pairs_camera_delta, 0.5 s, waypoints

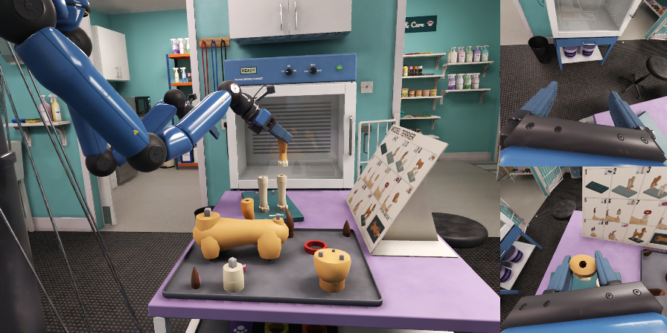R 109 -94 1089, 77 55 33, 27 20 -94, 42. L -178 -128 1375, 38 47 80, 88 7 -46, 94. Base. Camera 393, -4 -98 -22

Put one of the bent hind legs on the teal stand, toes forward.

R: position x=-21 y=+56 z=+108 rotation rx=-0.5 ry=-11.3 rz=-2.3 grip=-10 | L: position x=+0 y=+0 z=+0 | base forward=+0 left=+0 turn_left=+0.0
